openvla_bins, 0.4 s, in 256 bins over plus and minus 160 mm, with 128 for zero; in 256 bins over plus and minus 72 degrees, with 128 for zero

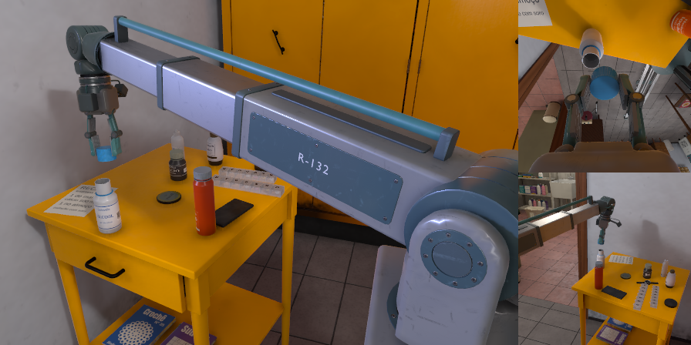R -344 -54 941, 5 96 29, 98 2 -21, 38. Base. Camera 548, 0 -91 -41

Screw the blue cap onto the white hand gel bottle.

119 129 133 125 94 118 77 128 128 128
